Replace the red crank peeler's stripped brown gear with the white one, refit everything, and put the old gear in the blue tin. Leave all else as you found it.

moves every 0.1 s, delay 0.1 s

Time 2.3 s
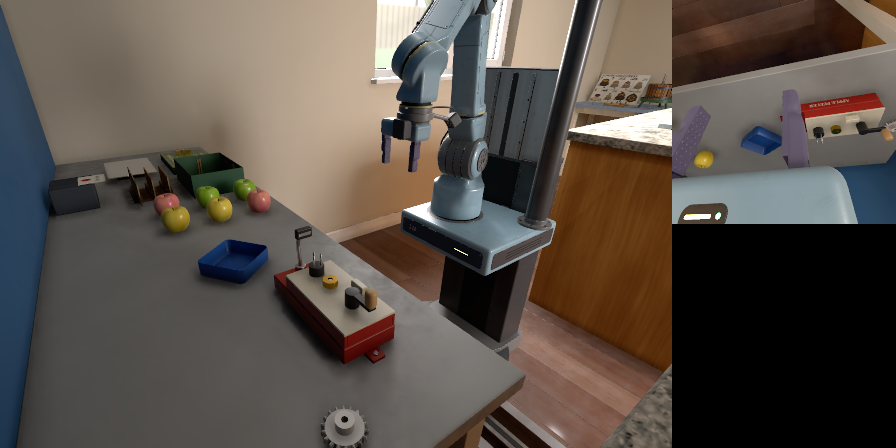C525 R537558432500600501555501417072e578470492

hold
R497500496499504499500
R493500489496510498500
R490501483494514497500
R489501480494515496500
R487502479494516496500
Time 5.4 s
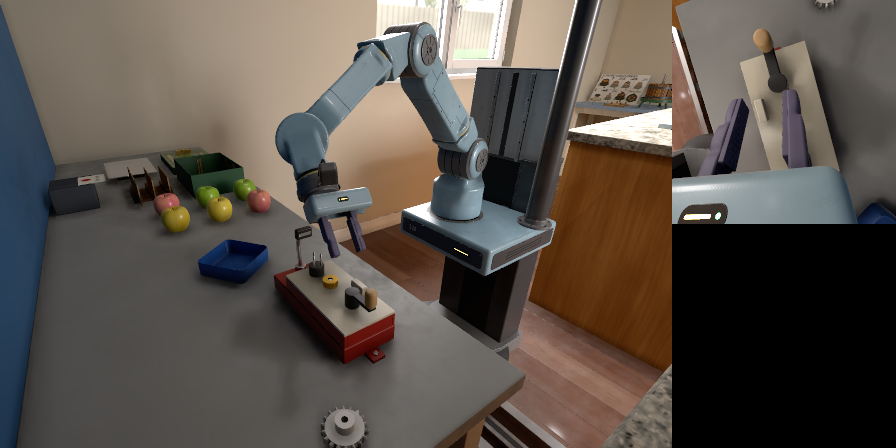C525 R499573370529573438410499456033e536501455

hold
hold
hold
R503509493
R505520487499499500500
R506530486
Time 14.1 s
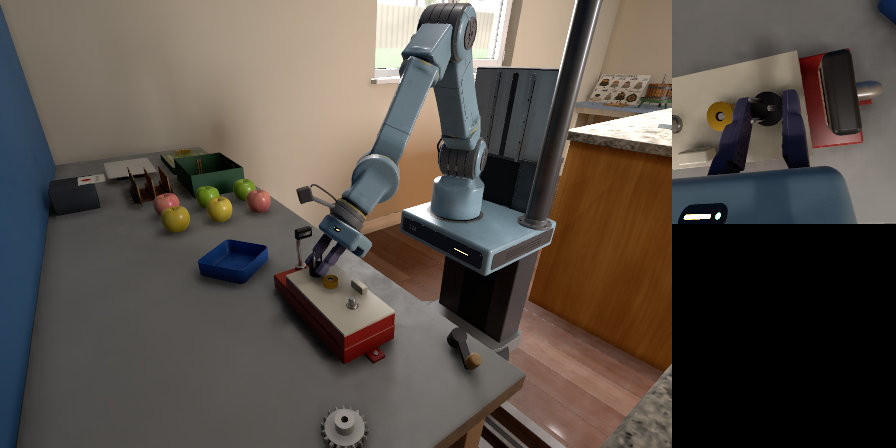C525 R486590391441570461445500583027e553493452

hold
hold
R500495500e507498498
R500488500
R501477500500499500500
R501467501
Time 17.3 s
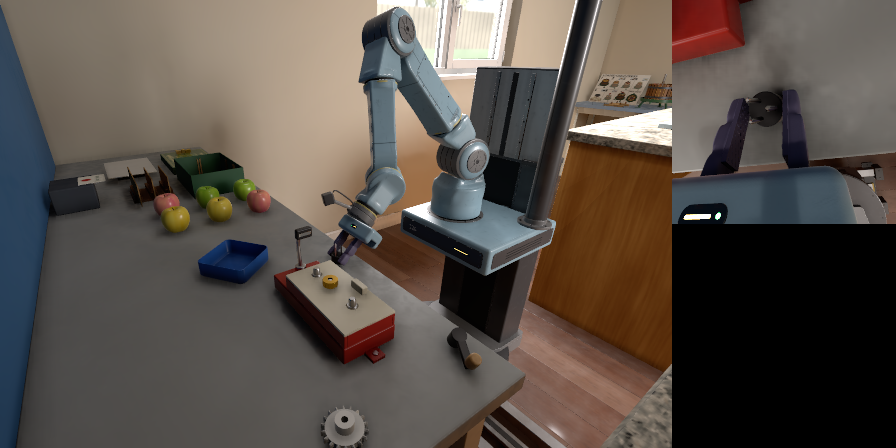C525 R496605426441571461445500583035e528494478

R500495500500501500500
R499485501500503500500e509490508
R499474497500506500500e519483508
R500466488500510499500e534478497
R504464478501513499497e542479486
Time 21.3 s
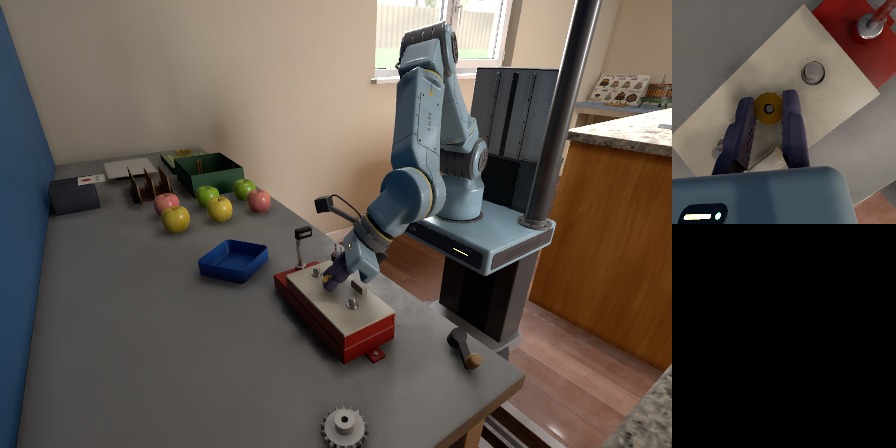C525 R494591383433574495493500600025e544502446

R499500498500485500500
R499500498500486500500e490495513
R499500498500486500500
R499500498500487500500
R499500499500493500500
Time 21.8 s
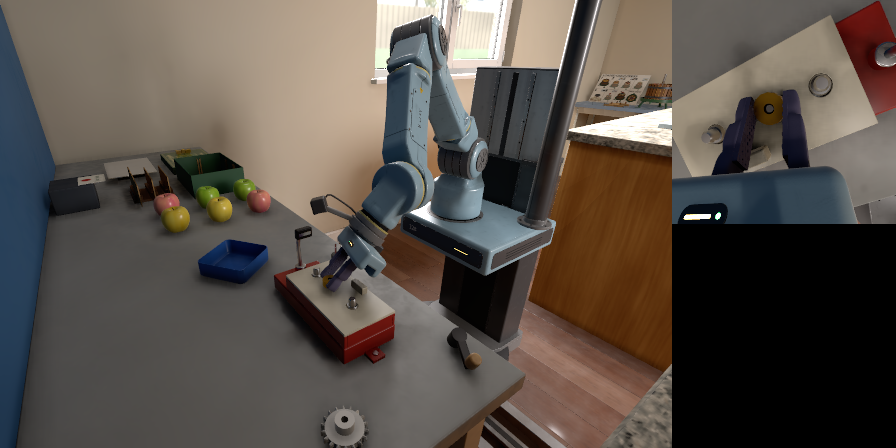C525 R493591382436574479469500595025e540500453

R500500499500498500510
R500500499500500500503
R499500498
R493499494
R488499491
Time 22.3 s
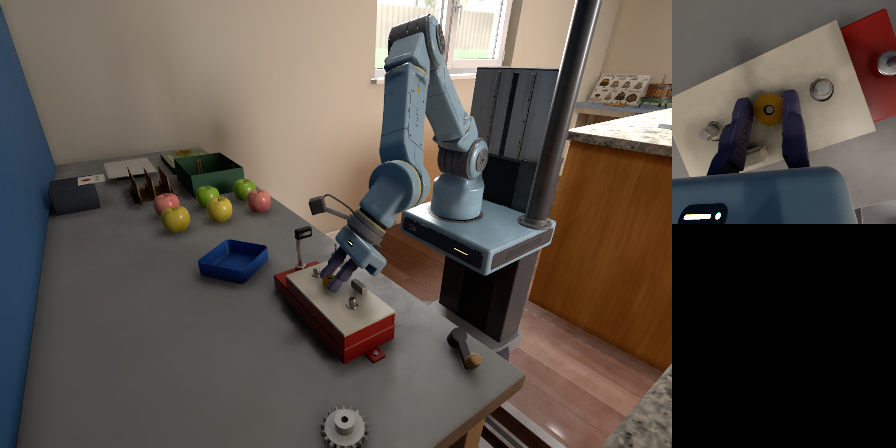C525 R493591382438574476463500593028e539499454

R489500496
R496500506
R512500515
R526499515
R525500506
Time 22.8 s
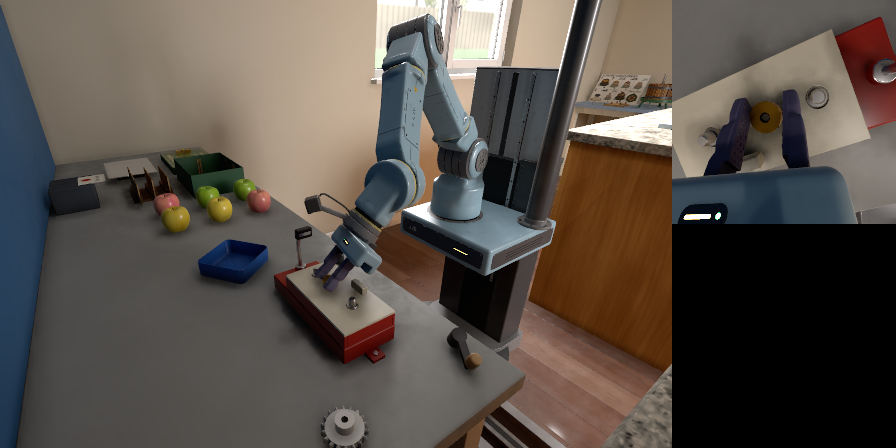C525 R493590383438574475463500593030e539499455

R509500494
R488501486
R473500485
R476500492
R491500504e492501507
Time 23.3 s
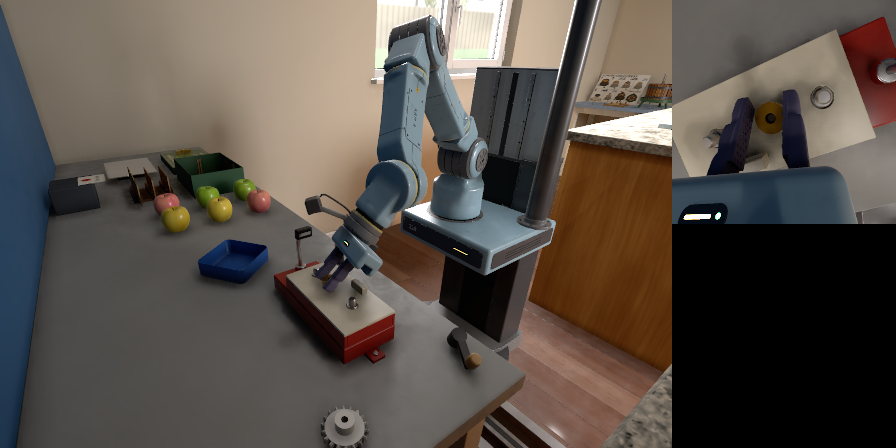C525 R490590381437574476464500593028e540500453

R511500514
R526500514
R525500505
R510500494
R488500486
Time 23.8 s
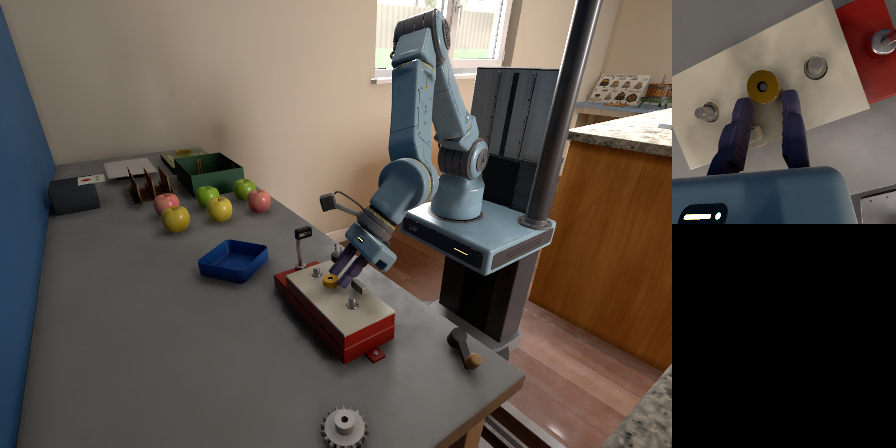C525 R497590384438574475463500593028e542497455

R473500485
R476500492
R491500504
R511500514
R526500514
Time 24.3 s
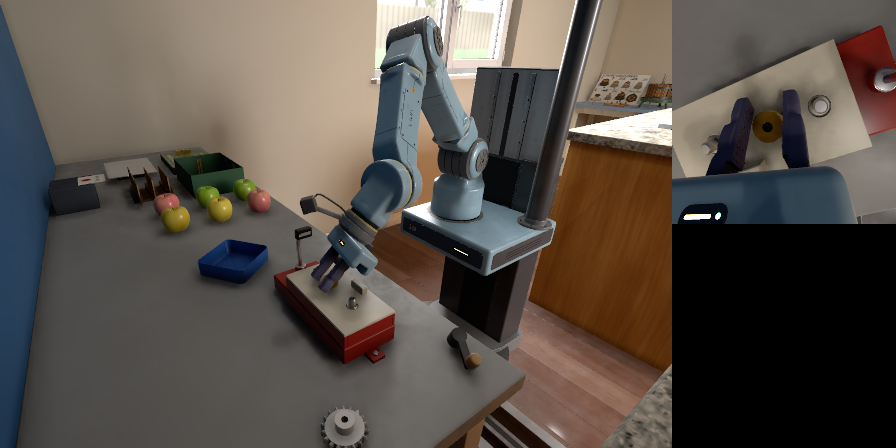C525 R490590382438574475463500593030e539500454

R524500506e509493502
R510500494e501501497
R488501486
R474500485
R477500492
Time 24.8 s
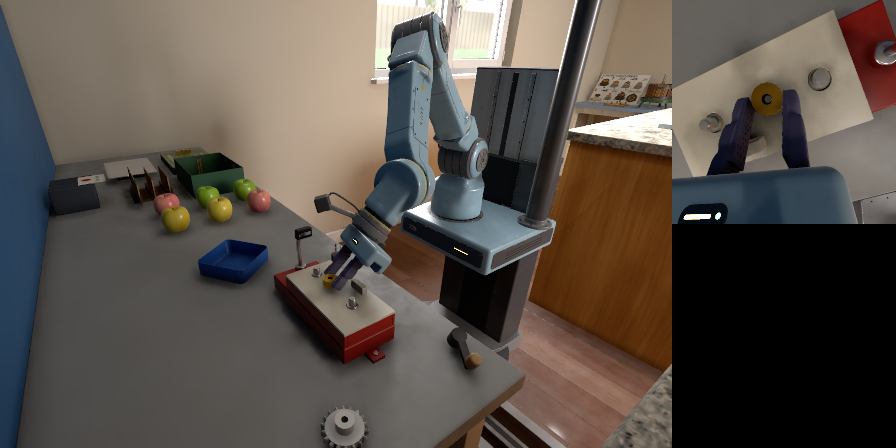C525 R493590382437574476464499593028e541498454

R492500504
R512500514
R526500514
R524500506
R509500494
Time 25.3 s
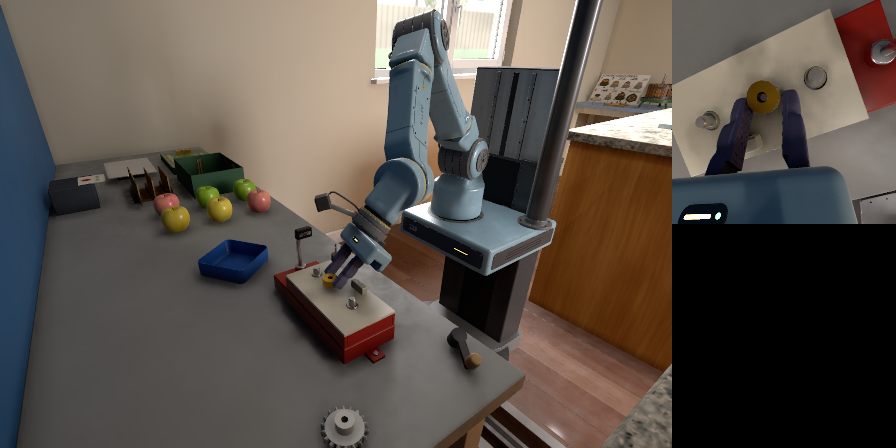C525 R497590384438574475463500593028e541497455

R488500486
R474500485
R477500492e485509502
R489500503
R495500507
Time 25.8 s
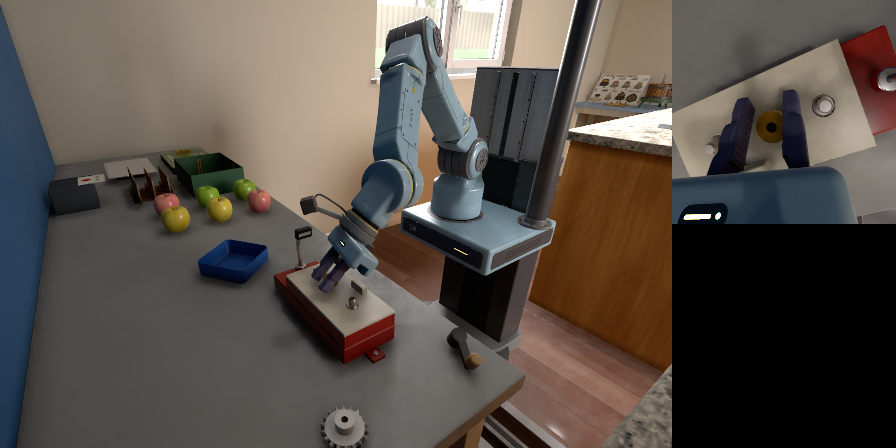C525 R489590381438574476463500593028e538500454

hold
hold
R515500508
R529500513
R528501507
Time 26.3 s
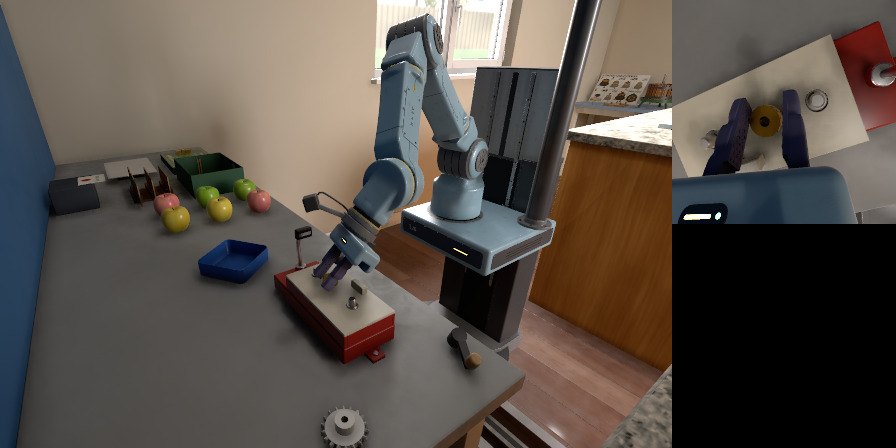C525 R493590383438574475463500593030e539499455

R510501494
R488501486
R474499486
R476500492
R491500504
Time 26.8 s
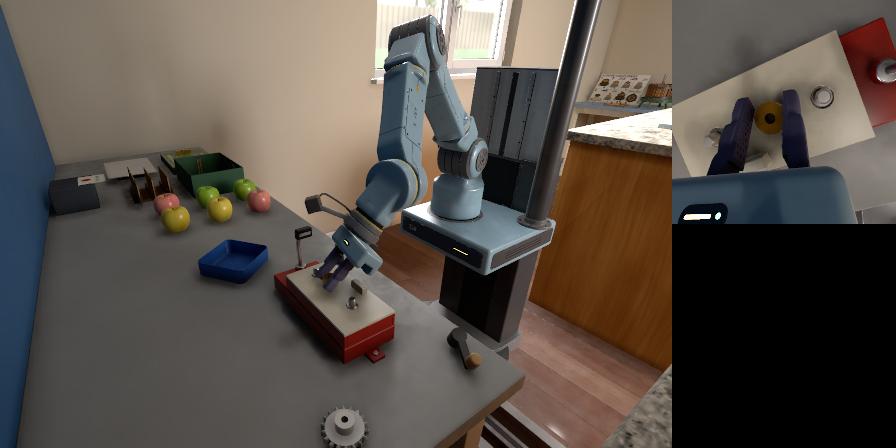C525 R490590381437574476464500593028e540499454

R512500513
R527499514e512487507
R524499506
R509500494
R489500486
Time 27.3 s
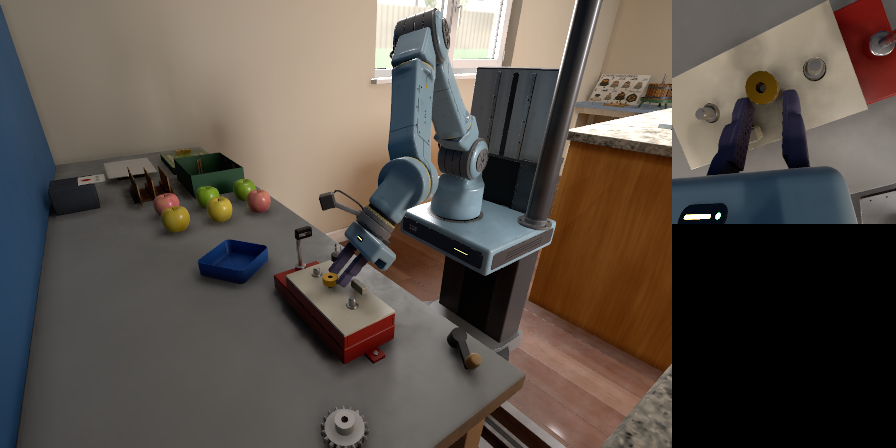C525 R497590384437574475463500593028e542497455

R474500485
R476500491
R491500504
R512500514
R526500514
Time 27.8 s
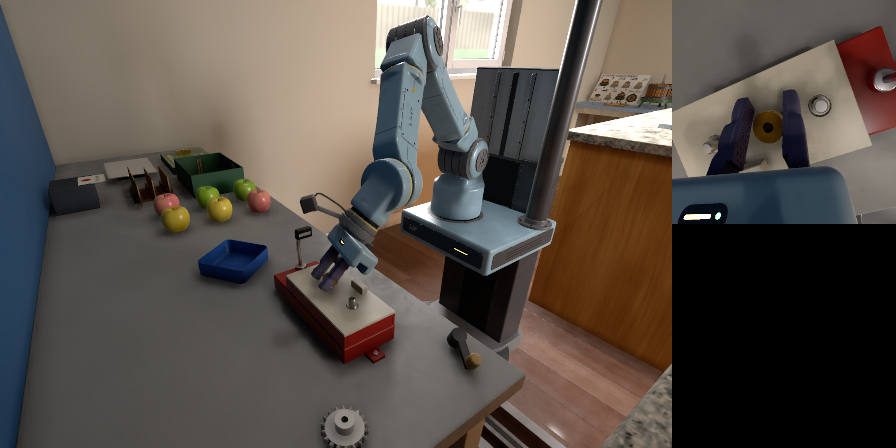C525 R490590382438574475463500593030e539500454

R523500505
R509500494
R488500486
R474500486e483514497
R477501493
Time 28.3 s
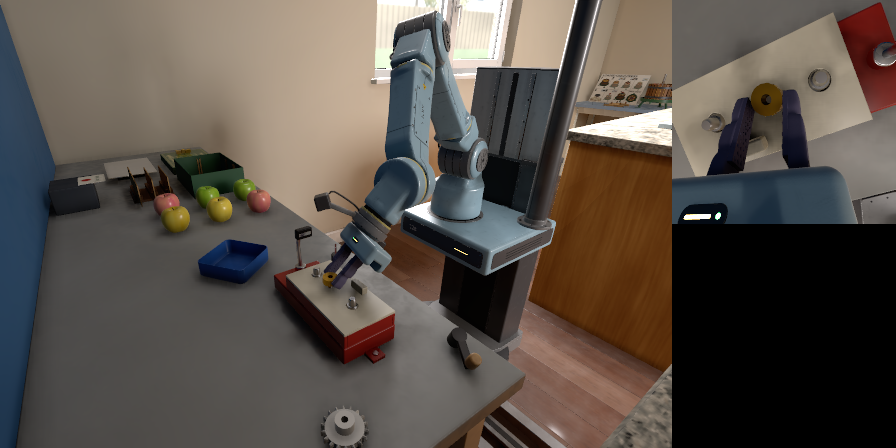C525 R493589382437574476464499593028e542498454

R492500505
R512499514
R526499514
R523500505
R509500493
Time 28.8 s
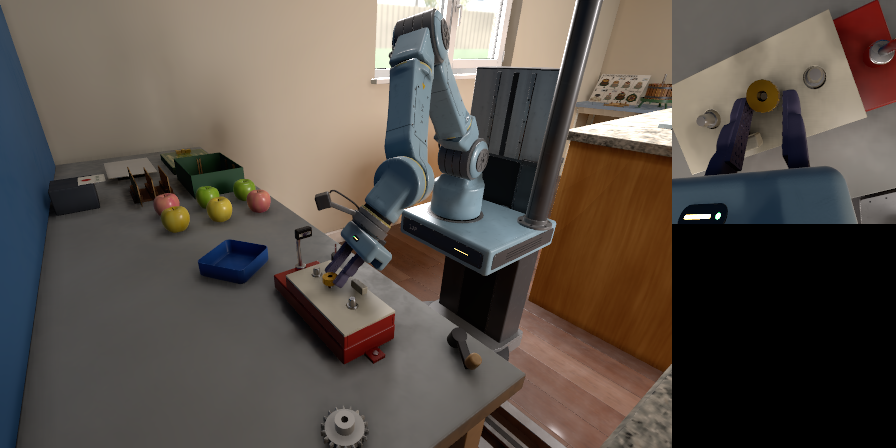C525 R497589384438574475463500593028e542497455

R488501486
R474500486
R476501493
R492500505
R512499514e504491509
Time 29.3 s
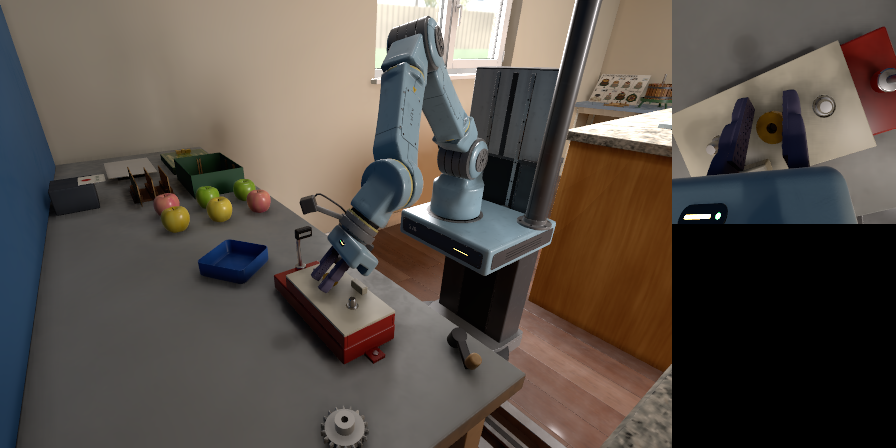C525 R489590381438574476463500593028e539500454

R526500513
R523500505
R511500495
R495500491
R486500495
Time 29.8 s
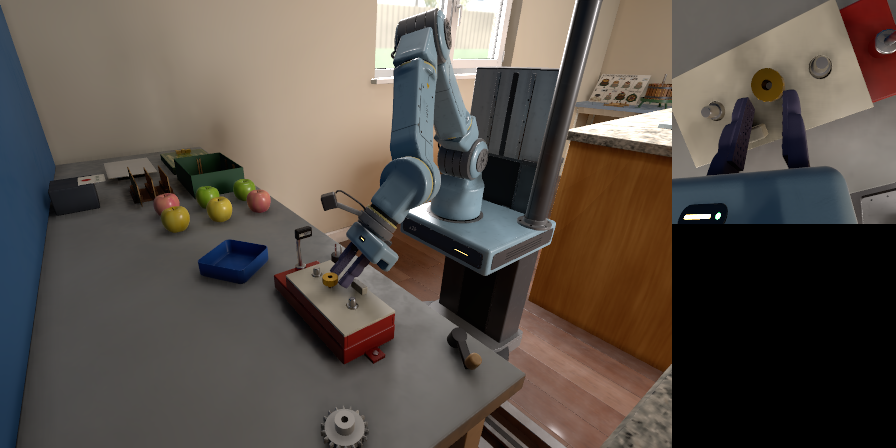C525 R497589383437574476463500593028e543497455

R488501496500499499487
hold
hold
R500500499
hold
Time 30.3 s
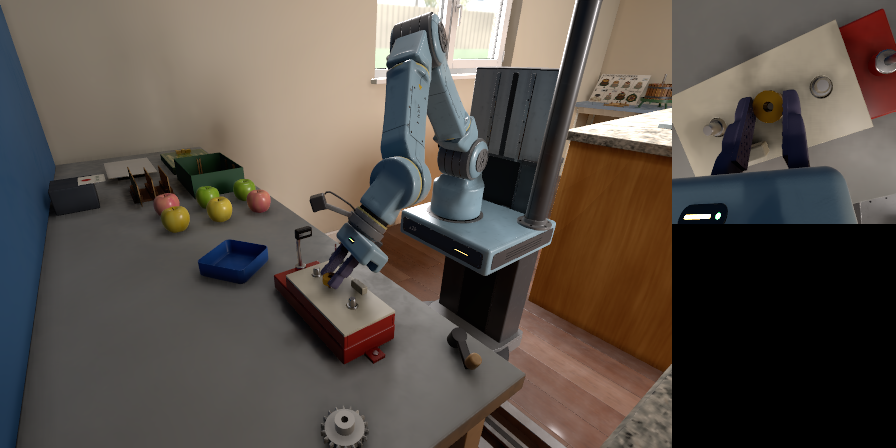C525 R494589382438575475463500593025e541498455

hold
R500499499
R500497499
R500496499
hold
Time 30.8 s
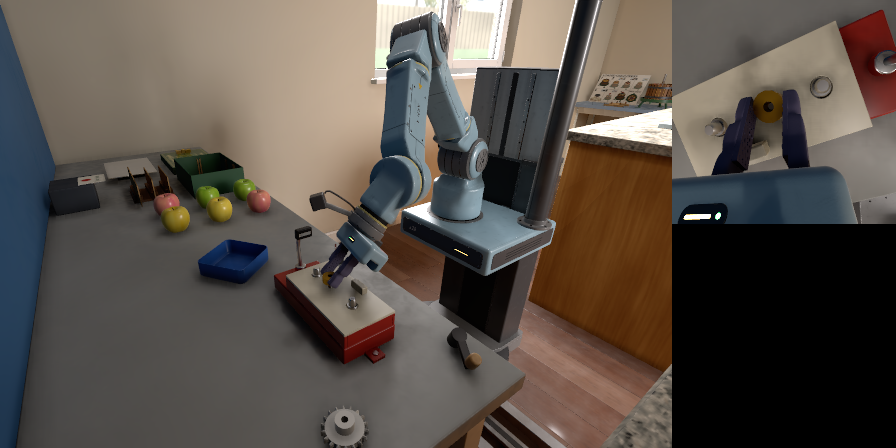C525 R494589382438575475463500593025e541498455

hold
hold
R501493503
R504487509499499500500
R508489525500497500500
R512497539500495500500
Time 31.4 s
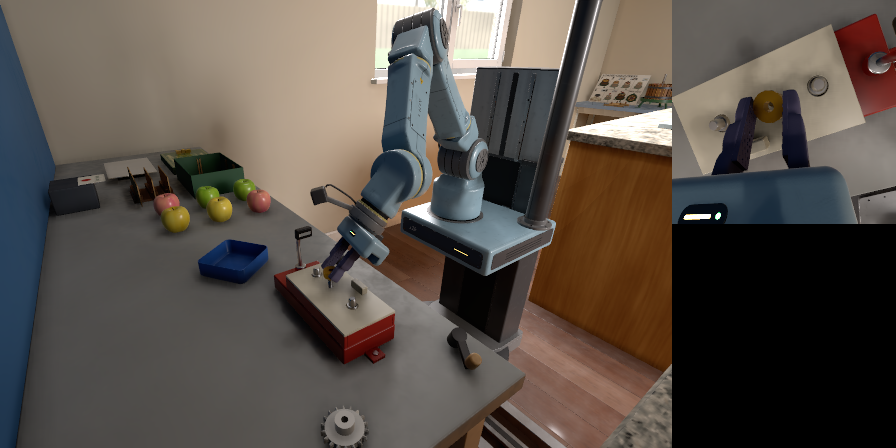C525 R494586384438574474462500593025e542495457

R514505546500493500500e506480528
R515513546500492500500e501485527
R514523544500492500500e492495521
R512531538501493500500e481505514
R508534524500494500500e474514505
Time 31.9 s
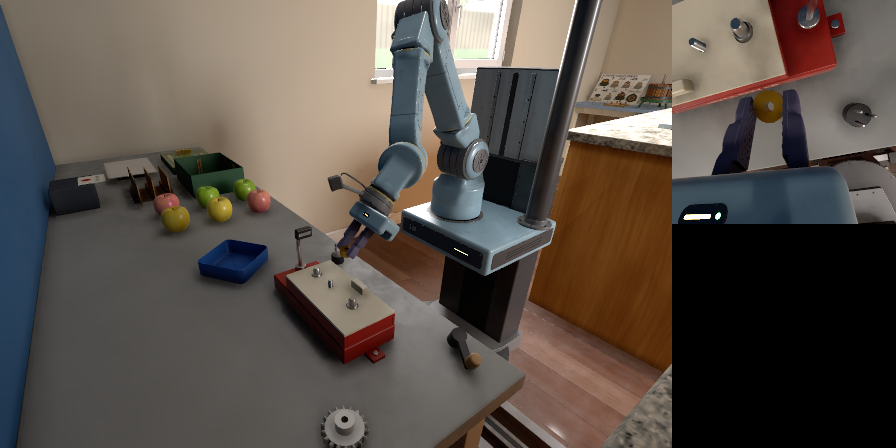C525 R502590407442574467451500587025e544487471

R505534513500495500500
R502525505
R501515502500499500500
R500508500
hold
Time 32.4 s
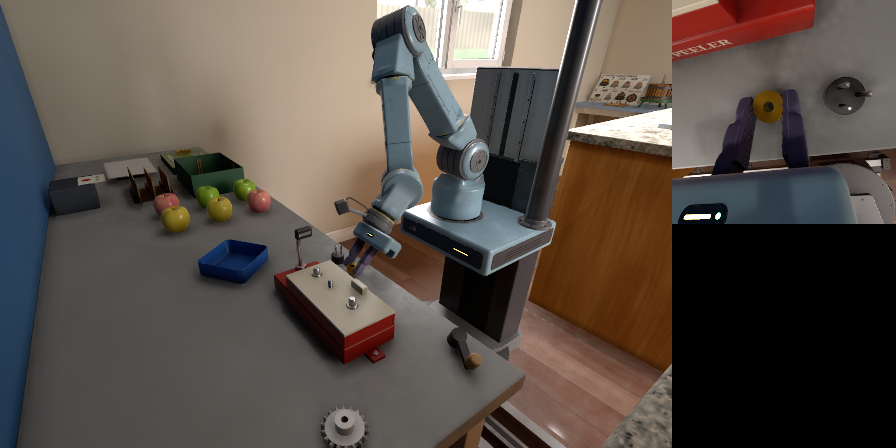C525 R505605414444574463444500583025e532494471

hold
R499502500500500500510
R499502500500500500508
hold
hold
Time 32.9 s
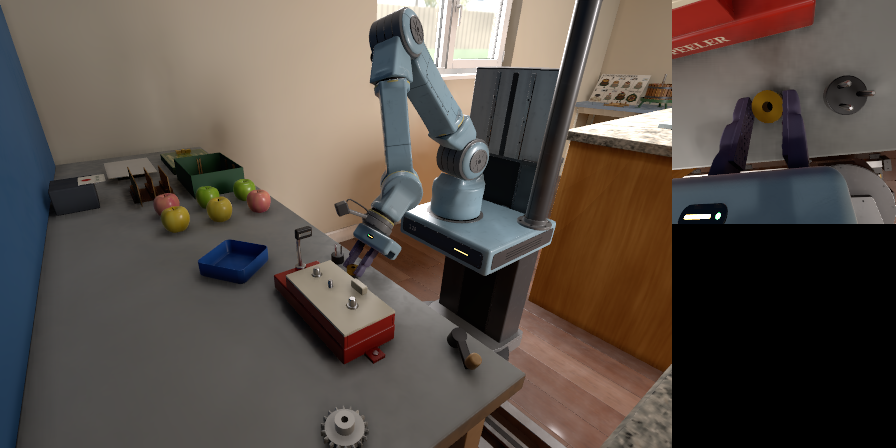C525 R505605414445574462444500583031e532495471

R499496500
R499489500
R500480494500500500508
R502471484
R505468472
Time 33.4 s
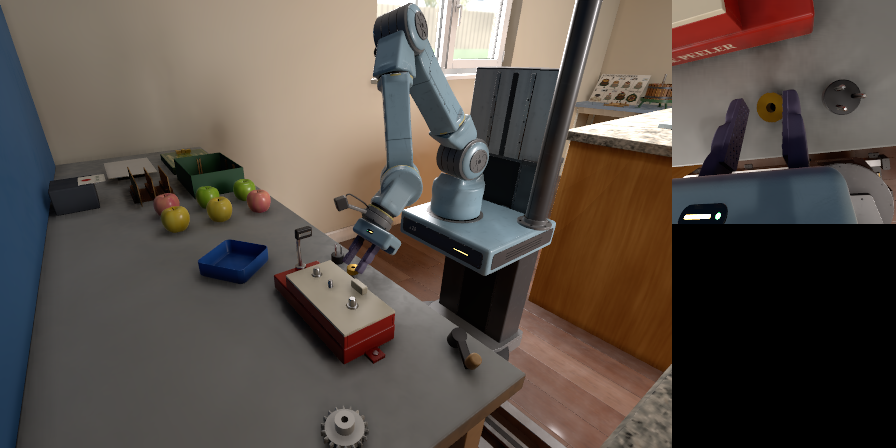C525 R504601413444574462444500583034e535492472

R508471464
R508478460
R509481457
R509486460e507505482
R507492468
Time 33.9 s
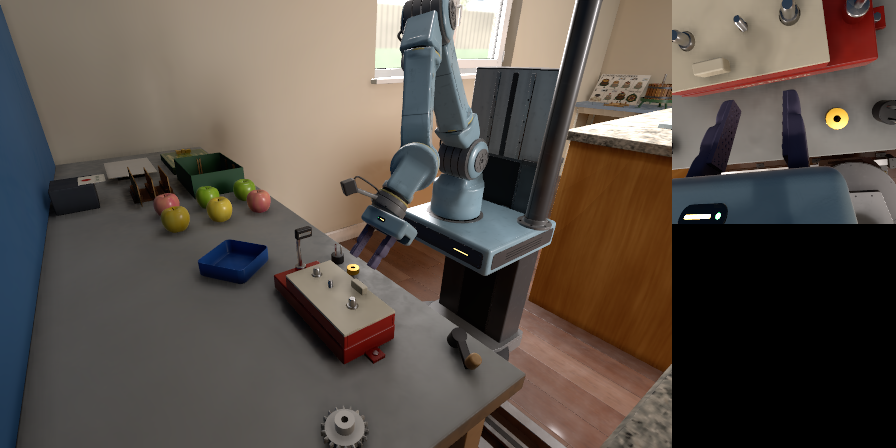C525 R508587394444574463444500583041e548487465

R503497481
R501499492
hold
R500500500
hold
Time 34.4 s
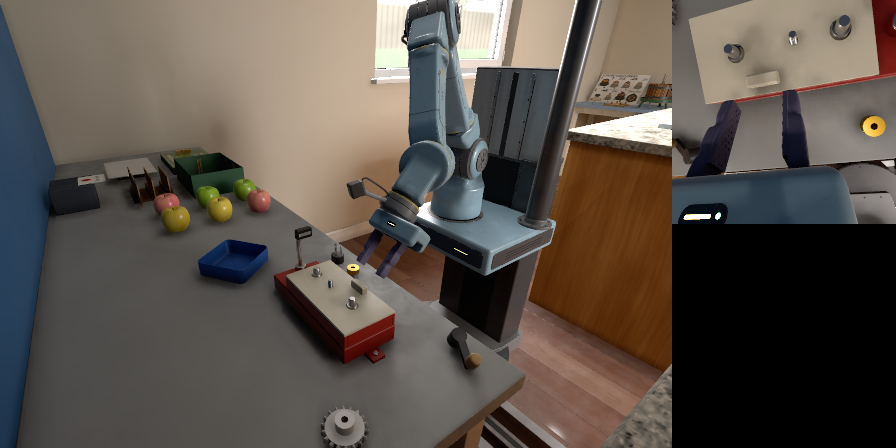C525 R510585385444574463444500583041e548489461

hold
R489504493
R481508487
R484514488
R494515493
R500510496
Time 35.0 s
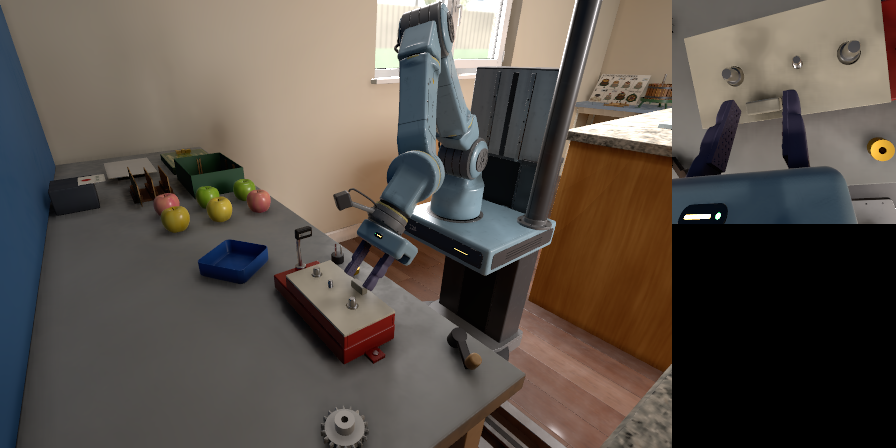C525 R504589380444574463444500583041e545493457

R501504497
hold
hold
R501500500500500500480
hold
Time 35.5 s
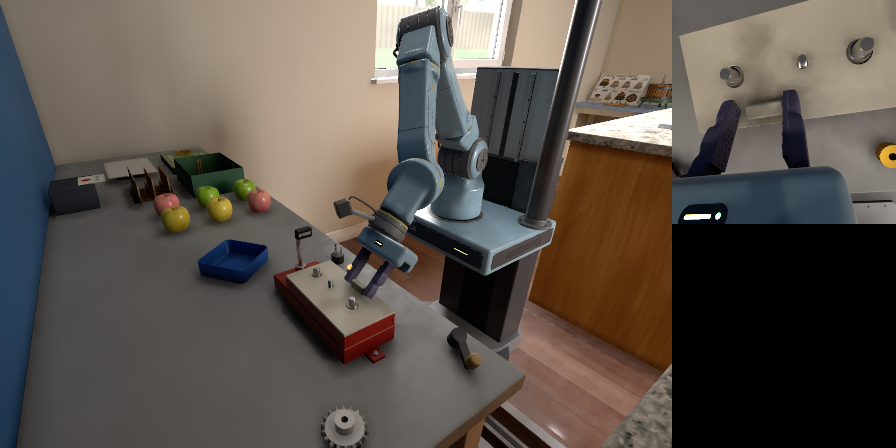C525 R504591379444574463444500583041e544495455

hold
hold
hold
hold
hold
